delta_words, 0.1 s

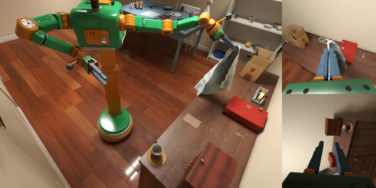R -154 452 512, 72 26 -64, -19 97 18, 30. L 529 367 741, 84 51 -19, -22 0 -97, 3. Camera 1554, 3 72 69, 100 -5 0

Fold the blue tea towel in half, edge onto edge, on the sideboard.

R right 0 L right 0 open 1
